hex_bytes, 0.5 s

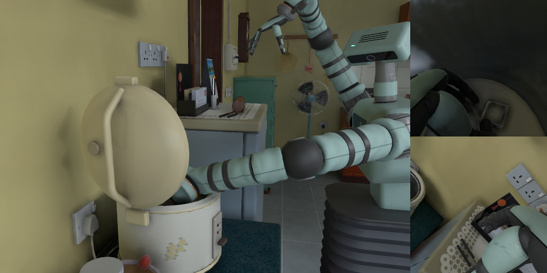R 198 -47 1081, 0 100 0, -97 0 22, 81, tips 13 -10 103, 18 89 104, 3 90 105. L -101 463 879, 19 93 31, 97 -12 -23, 15, tips 14 -20 90, 14 -59 92, 6 -36 62. Camera 527, 0 21 98, 100 0 0

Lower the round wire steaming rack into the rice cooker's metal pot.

80180480180080080000080080080080080080080080080094C874467800800800CF5800800800800800800800800800
